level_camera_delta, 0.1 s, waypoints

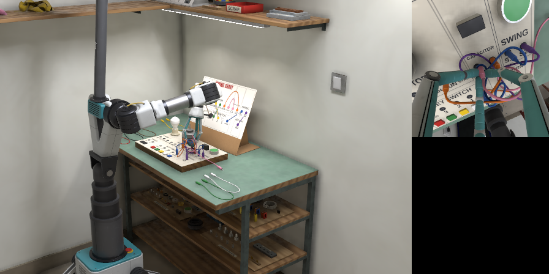R -78 1041 2762, -16 94 -31, -22 -34 -91, 5, tips 0 -9 198, 8 9 200, -6 2 198. Base. Camera 1935, 0 34 94, 100 0 0

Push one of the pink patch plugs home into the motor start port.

R494500503500500501495t500511496i485487493m513494495 B500500500
